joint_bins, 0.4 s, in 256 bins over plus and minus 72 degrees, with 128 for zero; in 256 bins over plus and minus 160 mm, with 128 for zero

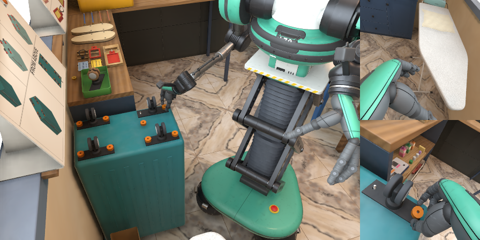R joints -34 8 13 121 -26 -89 121, 198 -436 733, 22 -14 -97, -51 -86 1, 18, tips 13 22 124, 15 68 125, 7 44 68, -9 39 60, -21 39 55. L joints 70 65 -57 135 -136 97 -34, 483 211 1109, 59 -40 -70, -36 -91 21, 96, tips 15 12 123, 21 -106 124, 4 -106 125, -13 -107 122, -28 -104 102. Torso joints 298. Base. Camera 944 232 1568, -58 -45 -68, -60 80 -2

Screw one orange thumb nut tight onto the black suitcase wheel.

92 157 134 132 145 188 103 34 129 134 128 128 125 128 128 127 132 127 129 132 128 128 130 128 129 128 128 128 127 128 255 128 128 128 128 128 128 128 128 128 128 128 128 128 128 128 129 128 128 128
